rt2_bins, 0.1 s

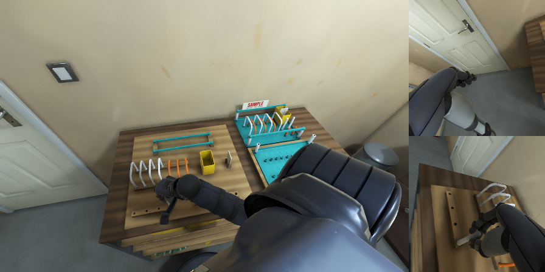R 388 -107 101, 0 0 -100, 94 34 0, 3, tips 15 38 124, 24 58 125, 6 54 125, -10 39 63, -21 39 57. L 392 317 430, 0 0 -100, -100 0 0, 96, tips 15 12 123, 21 -106 124, 4 -106 125, -13 -107 122, -28 -104 102. Base. Head -41 49. Camera 109 -51 758, 50 -44 -75, -66 -75 0

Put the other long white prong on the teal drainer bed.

0 128 128 128 128 128 128 255 128 128 128 128 128 128 128 128 128 128 128 128 128 128 128 128 128 128 128 128 128 0 128 128 128 128 128 128 128 128 128 128 128 128 128 128 128 128 128 128 128 128
